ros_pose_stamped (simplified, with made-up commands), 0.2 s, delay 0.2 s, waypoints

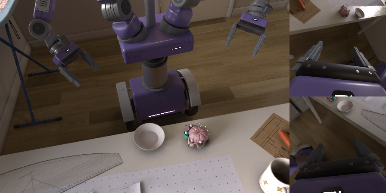R 400 -350 128, 52 53 -67, 74 -67 3, 94. L 451 246 143, 51 -56 -65, -60 -77 20, 94. Camera 1084 -232 695, -67 9 -74, 22 97 -8
right_pose: {position: {x: 0.4000, y: -0.3504, z: 0.1277}, orientation: {x: -0.833, y: -0.376, z: -0.378, w: 0.150}}
right_gripper: {position: 0.0940}
left_pose: {position: {x: 0.4507, y: 0.2458, z: 0.1435}, orientation: {x: 0.872, y: -0.254, z: 0.356, w: 0.220}}
left_gripper: {position: 0.0940}

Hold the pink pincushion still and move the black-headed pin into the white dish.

right_pose: {position: {x: 0.4000, y: -0.3504, z: 0.1167}, orientation: {x: -0.833, y: -0.376, z: -0.378, w: 0.150}}
left_pose: {position: {x: 0.4507, y: 0.2458, z: 0.1325}, orientation: {x: 0.872, y: -0.254, z: 0.356, w: 0.220}}
